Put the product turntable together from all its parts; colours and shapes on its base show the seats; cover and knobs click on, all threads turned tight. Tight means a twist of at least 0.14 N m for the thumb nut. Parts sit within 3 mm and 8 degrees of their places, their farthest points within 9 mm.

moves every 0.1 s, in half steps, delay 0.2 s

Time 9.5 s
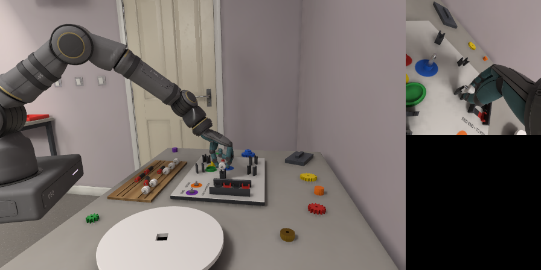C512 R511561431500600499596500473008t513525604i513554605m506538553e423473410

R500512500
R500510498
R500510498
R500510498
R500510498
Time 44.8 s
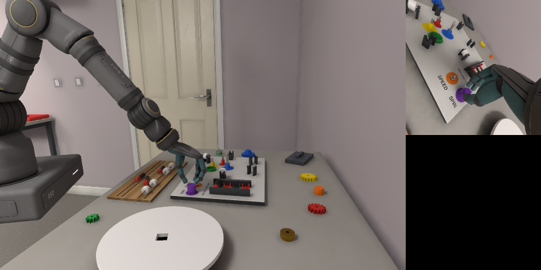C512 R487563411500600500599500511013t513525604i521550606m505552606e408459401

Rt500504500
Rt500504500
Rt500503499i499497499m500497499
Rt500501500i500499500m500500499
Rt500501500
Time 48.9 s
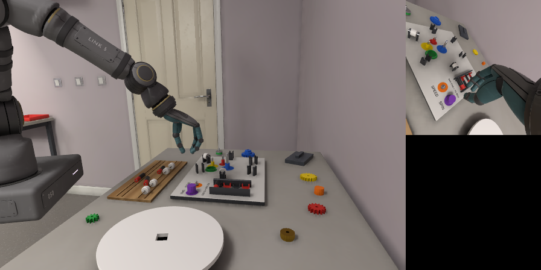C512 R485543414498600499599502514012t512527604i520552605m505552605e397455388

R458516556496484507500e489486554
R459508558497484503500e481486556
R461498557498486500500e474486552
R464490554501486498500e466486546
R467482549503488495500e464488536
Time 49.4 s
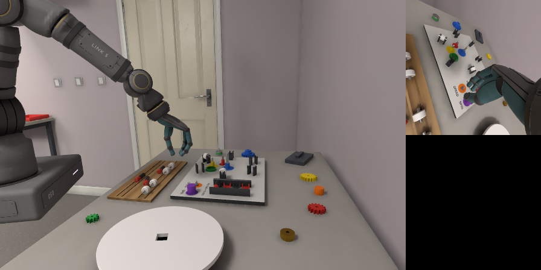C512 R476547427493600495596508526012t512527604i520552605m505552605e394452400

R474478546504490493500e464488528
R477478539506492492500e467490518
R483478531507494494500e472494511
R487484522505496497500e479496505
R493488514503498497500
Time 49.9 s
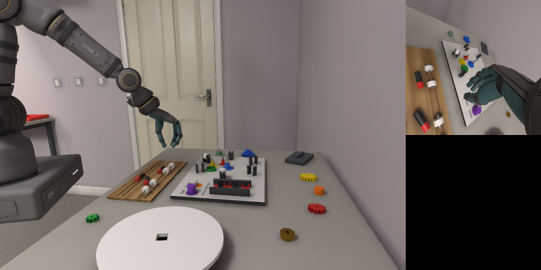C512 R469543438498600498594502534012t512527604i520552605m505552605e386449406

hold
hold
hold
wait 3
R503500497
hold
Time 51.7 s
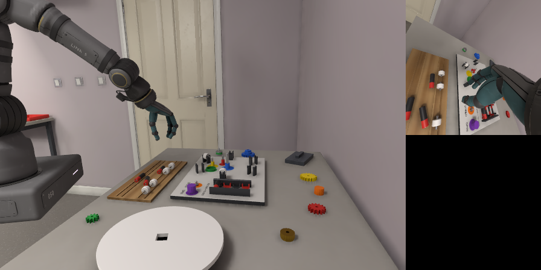C512 R466538439500600499572501569028t512519604i520560605m505560605e385449404

R481500490502400500500
R481500490500400500500
R481500490500400500500
R481500490500400500500
R482502492500402502500
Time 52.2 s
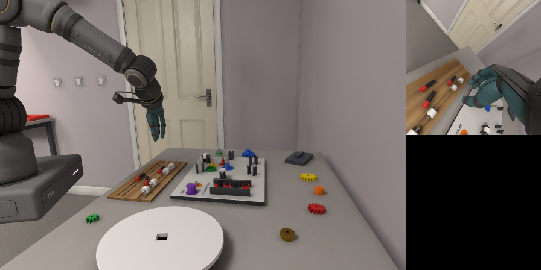C512 R461538437501600500501500600028t512519604i520560605m505560605e397453400

R482508492499402502500
R480518493498402500500
R479540491500402500500
R479562491500402500500e557542521
R481578490500402500500
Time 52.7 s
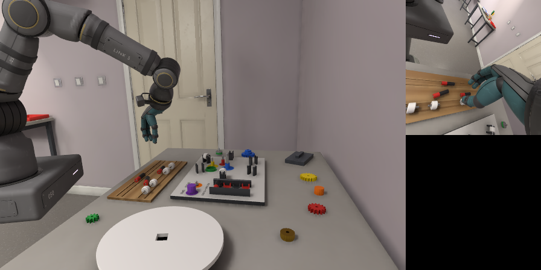C512 R457541436500600500429500570028t512519604i520560605m505560605e410460400

R482584492500402500500
R482584492500412500500
R484578494500424500500
R489558497500450500500
R493536498500474500500
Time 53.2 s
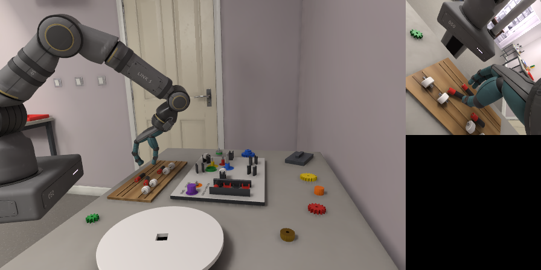C512 R452560434500600501400500504028t512519604i520560605m505560605e421471405

R498516499500492498500
R500504498
hold
R501498498500500500500
hold
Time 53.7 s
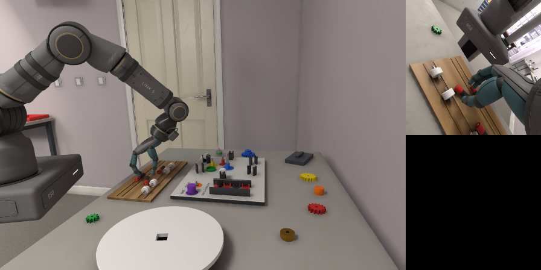C512 R452565434500600500400500492028t512519604i520560605m505560605e423473407

R500500498t500502500i500497500m500498500
R500510500t501505499m500497499
R500522500498502500500t500503500i500498500m500498500
R500528500t500503500i500499500m500499500
R500526498t500507499i500497499m500497499
R500518498t500503500i500495500m500495500
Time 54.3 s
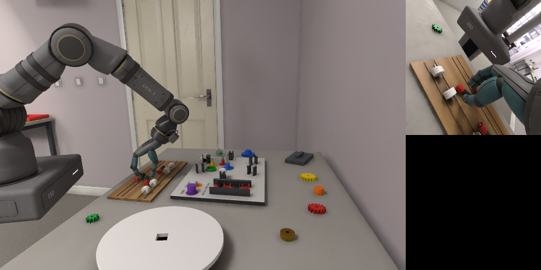C512 R452568434500600499400500493022t513522604i520557605m505557605e424474407

R500512498t500503500
Rt500502501i500496501m500496501
R502502500i500495500m500495500
Rt500504500i500494500m500495500
Rt500502499i500498499m500499499
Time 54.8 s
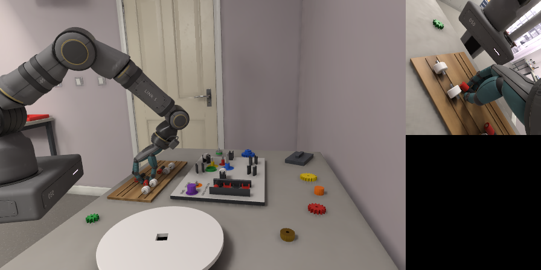C512 R452571434500600499400500493012t513527605i520552606m505552606e425476407

R500500498t501509497i499496498m500497498
Rt501516494i499494497m500494497
Rt502518493i498492497m500492496
R500498500
R500486500t502516494i498491497
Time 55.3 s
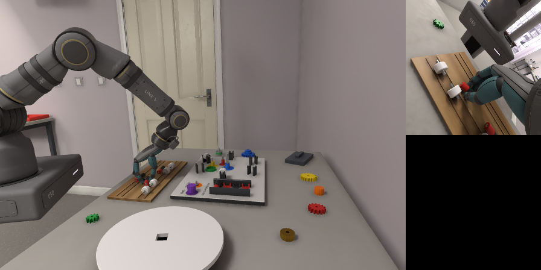C512 R452571434500600499400500493009t513529604i520550605m506551605e425476407

R502468500500502500500
R507446496500510500500m499492497
R517434492500522502500
R534448487500546500500
R551472481500570500500
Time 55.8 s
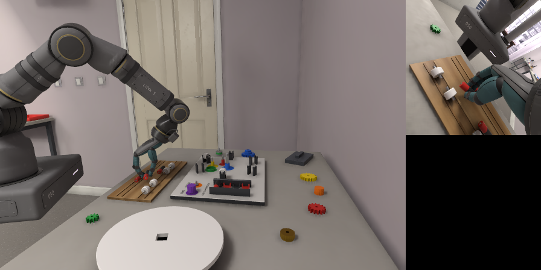C512 R453563433500600499400500499009t513529604i520550605m506550605e423472406

R564492476500586500500
R570498474500594500500
R570498476500596500500
R570500476502596500500
R570500474502596500500
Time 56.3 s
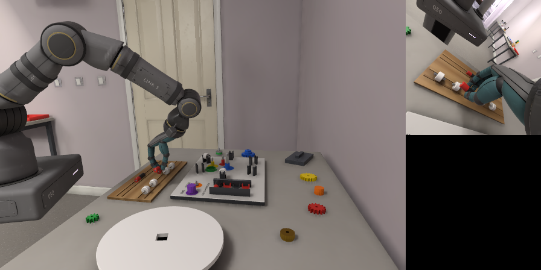C512 R467559429499600499420500560009t513529604i520550605m506550605e424474399

R572500474500596498500
R570498476500596498500e490490486
R570498476500596498500
R570500476500596498500
R570500474500596500500
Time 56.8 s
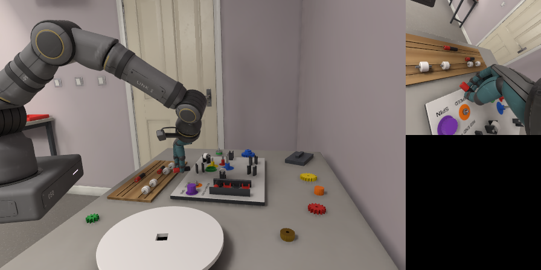C512 R483559423499600500486500599009t513529604i520550605m506550605e423474393

R570500476500596498500
R570500476500596498500
R570500476498596499500
R570500476498596499500
R570500476498596499500
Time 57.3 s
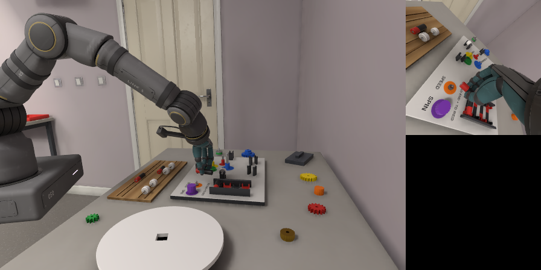C512 R500560417499600500559501580009t513529604i520550605m506550605e421471394

R570502476500596498500
R571508478500598498500
R569510479498596499500
R564512482498588499500
R556512484498576499500
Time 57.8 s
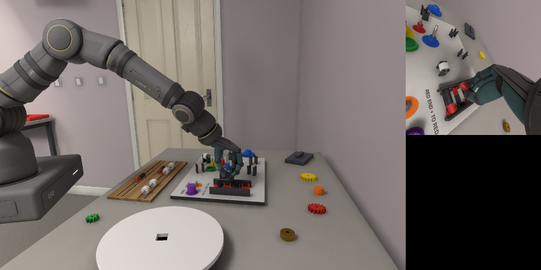C512 R516561411498600501599502515009t513529604i520550605m506550605e424475410

R539512490497552497500
R522510497495528497500
R506506500
R502504500498502500500
hold
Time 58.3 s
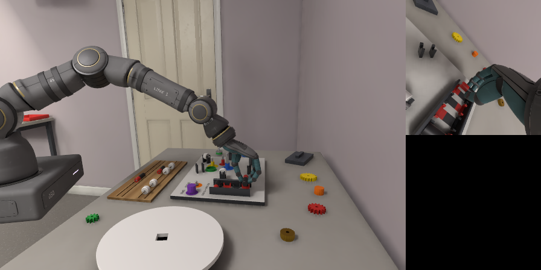C512 R525564409500600500597500477009t513529604i520550605m506550605e427487425

hold
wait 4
R498498499
hold
hold
R500500500
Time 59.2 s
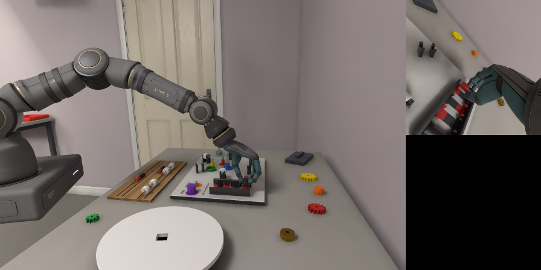C512 R524564409499600500597501477009t513529604i520550605m506550605e427487425

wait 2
R500500500500502500500
hold
R498504500500502498500
R498506500
R500508500
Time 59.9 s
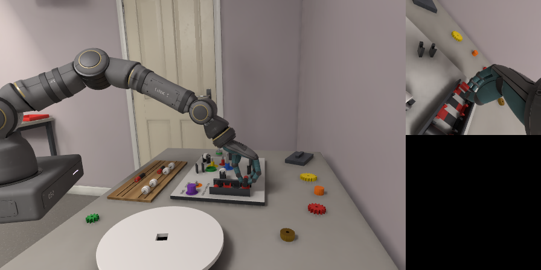C512 R524564409500600500597500476009t513529604i520550605m506550605e427487425

R500508500
R500510498
R500508498
R500508498
hold
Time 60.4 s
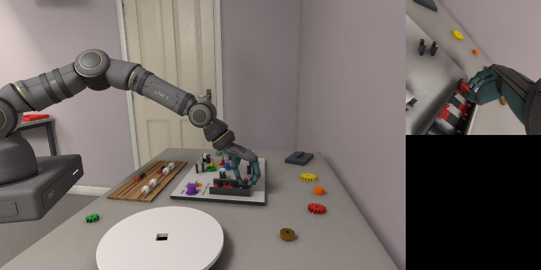C512 R524566409500600499597499475009t513529604i520550605m506550605e427488425

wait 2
R500500498t502512496i499494498m499493497
R500498500t501504499i500498499m500498499
Rt500499500i500501500m500501500
R500496500t500499500i500501500m500501500
R500492498t500498500i500502500m500502500
R500486498502498500500t500498500i500502500m500502500
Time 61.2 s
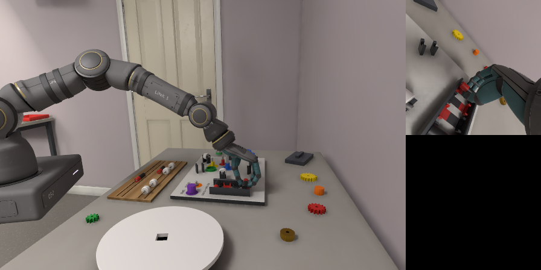C512 R524566409500600499597500475012t513527604i520552605m506552605e427488425

R500482498t500498500i500502500m500502500
R500482498i500502500m500502500
R500488498
R500494498t500499500i500501500
hold
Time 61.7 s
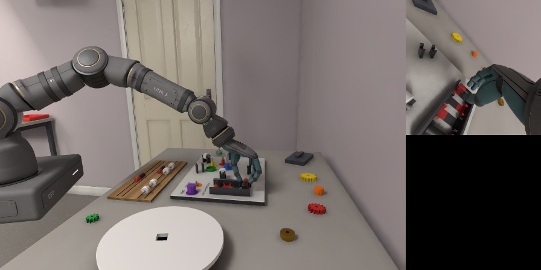C512 R524563409500600500597500476017t513525604i520554605m506554605e427486425

Rt500502500i500497500m500497500
Rt500504500i500495500m500495500
Ri500495500m500495500
Rt500504501i500494500m500494500
Ri500494500m500494500
Rt500504500i500494500m500494500
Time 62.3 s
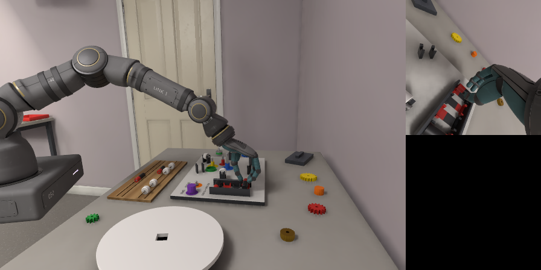C512 R524563409500600500597500476008t513528604i520549606m506549605e427486425

Rt500506500i500494500m500494500
Rt500506500
Rt500506500
R500506500t500505498i499497499m499496498
R500510500t500506498i499497499
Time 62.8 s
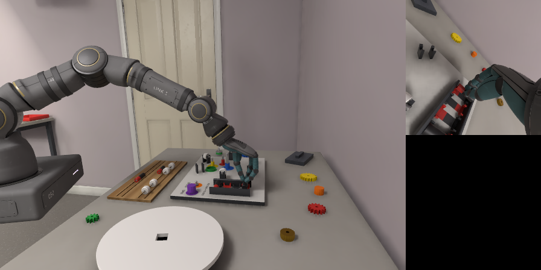C512 R524563409500600500597500476000t513534605i520543606m506543606e427486425

R500514498
R498516499t500504499
R498518499t501509497i499495498m500496498
R498520499t501510496i498493497m499494498
R500524498t501508497i499495498m500495499
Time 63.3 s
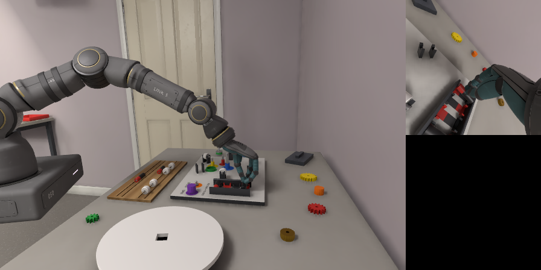C512 R524564409501600500597499476000t512535605i520542605m505542605e427487425

R500526498
R498528499
R496528499
hold
hold
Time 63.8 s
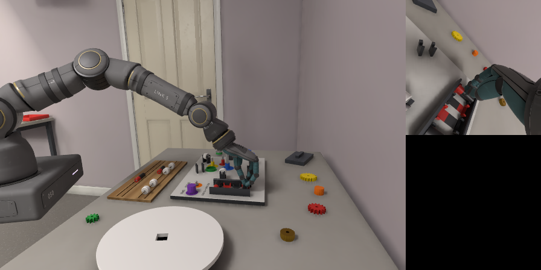C512 R525566409502600500597498476000t513536604i520540605m507543606e428488424

R496528501
R496530501
R496532501
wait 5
R498532500
hold
R500530500
hold
R502530500
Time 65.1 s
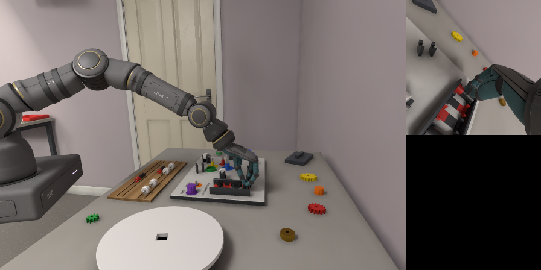C512 R525566409502600500597498476000t513535604i520540605m507543606e428488424

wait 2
R500532500
hold
R500528500
R498514500t501504499i499500500m499498498
R496496501t500497500i500506501m499504499e494494510
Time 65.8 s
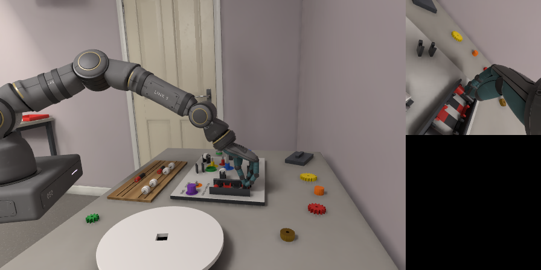C512 R525566409501600500597499476000t513535604i520540605m506542606e428488424

R492480502t500493500i500511501m500509499
R483466506t500498500i500503500m499502500
R449464519t500495500i500506500m500506500
R412476534t500491500i500509500m499509500
R378486549t500488500i500512500m500512500
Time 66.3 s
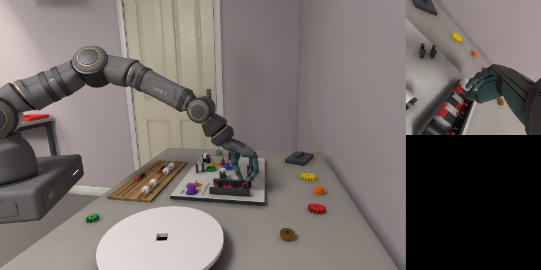C512 R521561410500600500597500476003t513531604i520547606m506548605e424483427

R359494556
R350498560
R348502560
R348506560
R348510558
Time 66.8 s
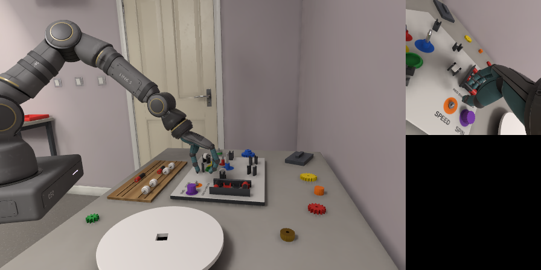C512 R490559423501600500597499476027t512520604i520559606m505559606e402465435

R348516558
R351520557
R363522555
R380518548
R419512530
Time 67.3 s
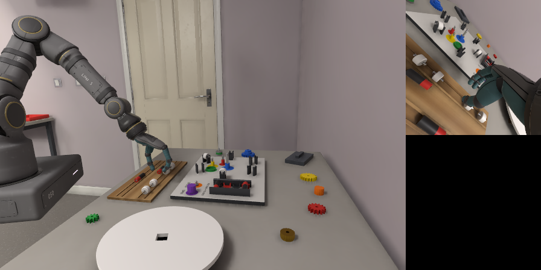C512 R455563437501600500597499476027t513519604i520559606m505559606e373462444

R459508516
R487504505
hold
hold
hold
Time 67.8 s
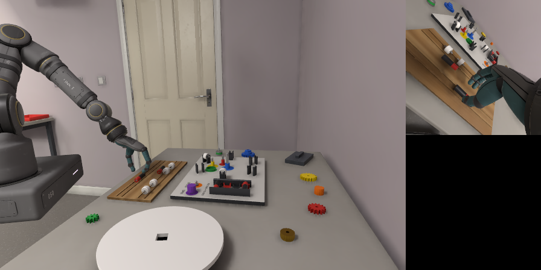C512 R444565442501600500597500476027t513519604i520559606m505559606e360465446

hold
hold
R503500497
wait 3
R502514500500502502500t500501500i500499500m500499500
R502526500499504502500t500505499i499497499m500497499
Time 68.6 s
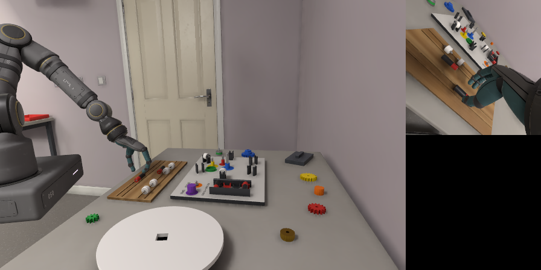C512 R444565442500600500597500476027t513519604i520559606m505559606e360465446

R502530500t500502500i500497500m500497500
R502526500t500503500i500498500m500498500
R502520500t501507499i500496499m500497499
R501514498t500503500i500496500m500496500
R501508498t500503500i500495500m500495500
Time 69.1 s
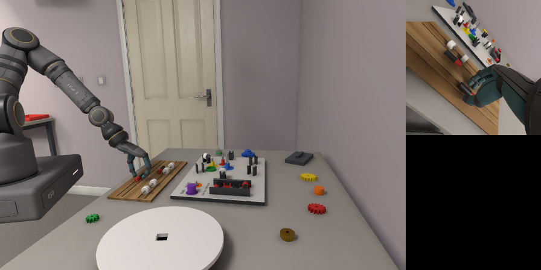C512 R444571442499600499597500474020t513524604i520556605m505556605e364467449

Rt500502501
Ri500495500m500495500
Rt500504500i500495500m500495500
Rt500502500i500499500m500499500
Rt500508497i499497498m500497498
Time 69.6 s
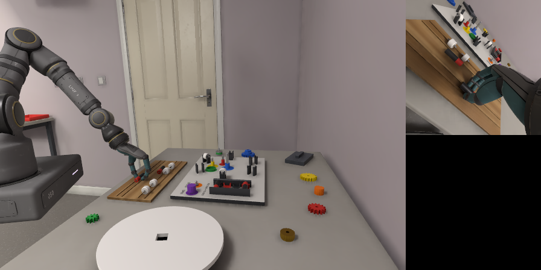C512 R445571442500600500597500474012t513526605i520551606m506551606e365467449

hold
R500502498t500507498i499497499
R501490498
R507472496
R530448486t501508498i499495499m499496499
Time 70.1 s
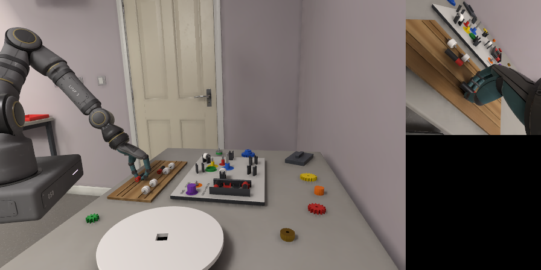C512 R445571442499600499597500474010t513528604i520551605m506551605e365467449

R560434475
R597448457t501510497i499494498m499494498
R627472446500498500500t501512497i499493498
R644490440t502513496m500493497
R647496437t502514495i499493497
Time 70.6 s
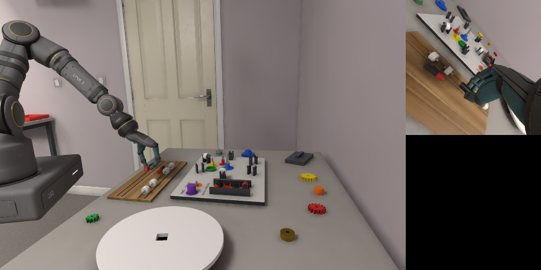C512 R460560435499600499597501475009t513528604i519550605m505550605e375462444

R645498437t502516495i499492497m500492497e629520462
R645500437e622534461
R646504439501498498500t501517494i499491497e616546461
R644508440e610560460
R636514443
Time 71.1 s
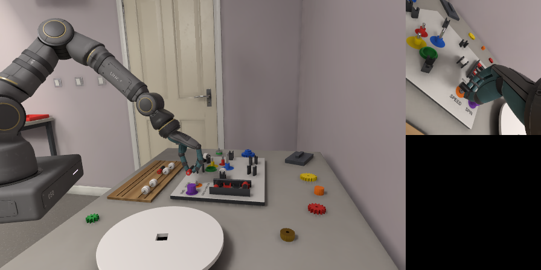C512 R494560421499600499597501476008t513529605i520550605m506550605e405468435

R619518450
R583520467
R545518483
R516514496
R504508499
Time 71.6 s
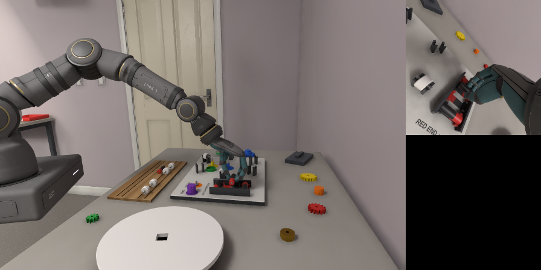C512 R518563411499600500597501476008t513529604i520549605m506550605e423482428

hold
hold
hold
hold
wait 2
R498500500
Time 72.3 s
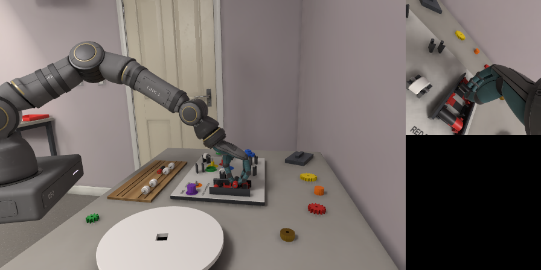C512 R518565411500600500597500476008t513529604i520549605m506550605e423482428

hold
hold
R500498498
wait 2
R500496498
R500494500
R500494500
hold
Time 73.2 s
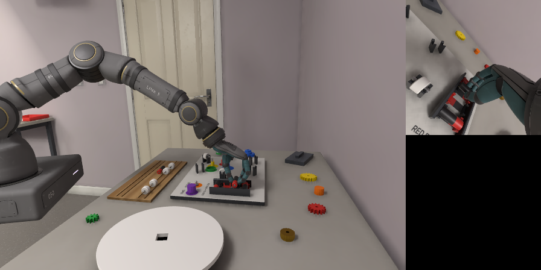C512 R518564411500600500597500476008t513529604i520549605m506550605e423482428

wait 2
R501500496t502517493m499491496
R501502496498502500500
R501506496
R500508500
R500510498
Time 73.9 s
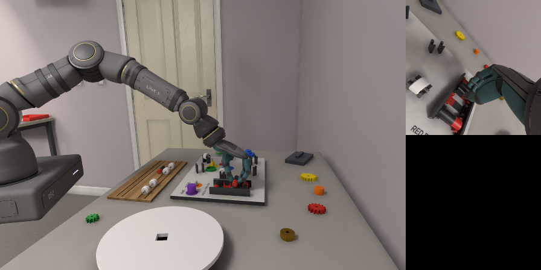C512 R518564411500600499597500475008t513529604i520549605m505550605e423483428

R500510498
R500508498
hold
hold
hold
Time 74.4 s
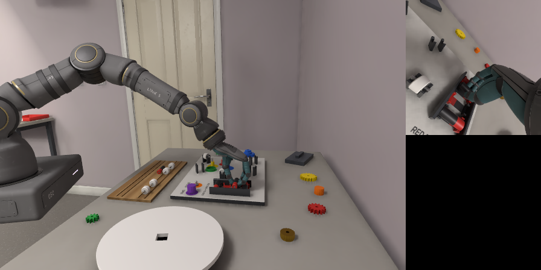C512 R518566411500600499597500475008t513529604i520549605m505549605e424483428

R500500498t501509497i499496498m500496498
R500498498t500501500i500499500m500499500
Rt500499500i500501500m500501500
R500496498t500499500i500502500m500502500
R498494499502498500500t500498500i500502500m500502500
R498488499t500497500i500503500m500503500
R498486499502498500500
R500484500i500502500m500503500
hold
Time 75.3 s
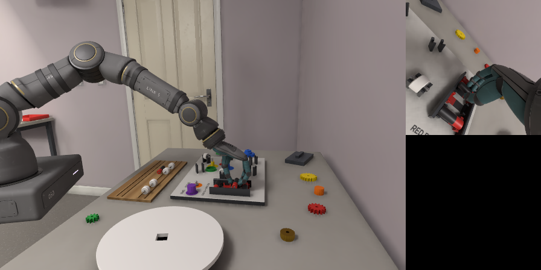C512 R518564410500600500597500476015t513525604i520553605m505553605e423482428

Ri500501500
hold
Rt500503500i500497500m500497500
Rt500505500i500495500m500495500
Ri500495500m500495500
Rt500505500i500494500m500494500
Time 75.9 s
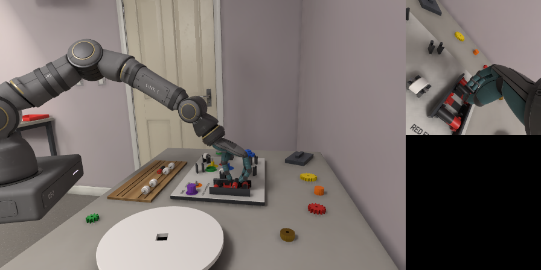C512 R518563411500600500597500476014t513526604i520552606m505553606e423481427

Rt500504500i500494500m500494500
Rt500504500i500494500m500494500
Rt500504500i500494500m500494500
Rt500504500
Rt499505500m500499499
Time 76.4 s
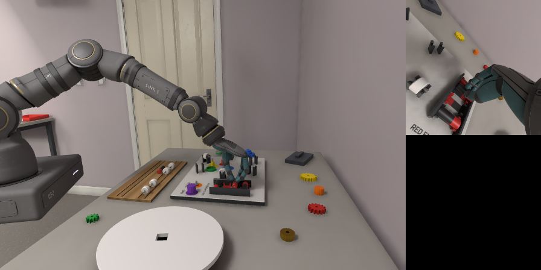C512 R518563411500600500597500476000t513532605i520544606m505545606e423481427

R500506498t500502499i499498499m500498498
R500512498t500507497i498496498m500495497
R500516498t501508497i498495498m500494498
R498518500t500503499i499496499m500496500
R498520500t501506498i499495498m499496499
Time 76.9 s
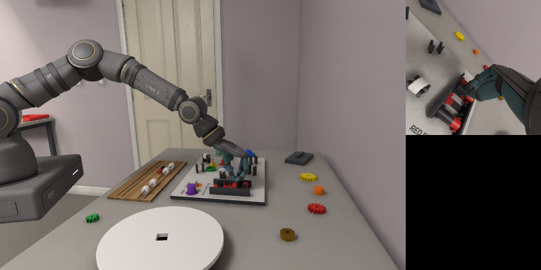C512 R518564410500600500597500476000t513535604i520542605m506542604e423482427

R498522500i499497499m499498499
R498526499t501508497i499497499m499497499
R498530499t501509497i499497499
Rt501506498
hold
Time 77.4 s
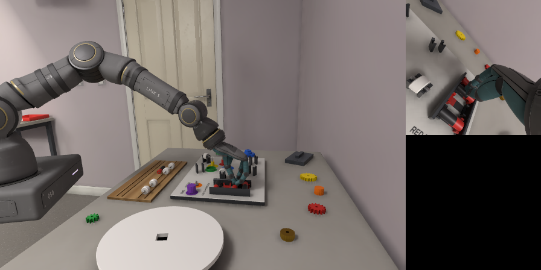C512 R518566411501600500597499477000t512536604i520541605m505543606e424483427

R496522499501500504500
hold
hold
R496510499t501505499
R496496499t501502500i500499500m500498499
R496482499500498502500t501496500i501505500m500504499
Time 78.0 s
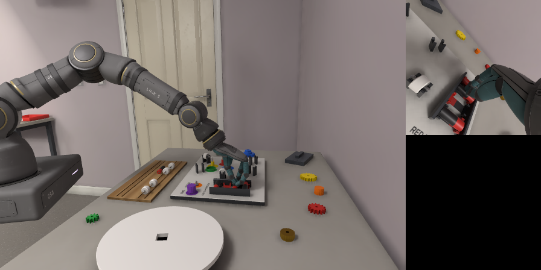C512 R518566411501600500597499477000t512536604i520541605m505543606e424483427

R492466502500492500500t501497500i500505500m500502499
R482452511500472500500t500492500i500510500m500508500
R468450522500452502500t500488501i501514500m500512501
R453464534500430502500t500487500i500515499m500513500
R445480543502416500500
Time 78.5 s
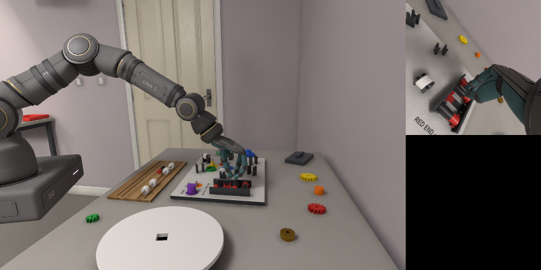C512 R515559413499600500600501492008t513529604i520548606m505550605e420474422

R441492546502408500500t500495500i500506500e485462405
R441494546502404500500
R440498548502404500500
R440498548502404500500
R440498548502406501500
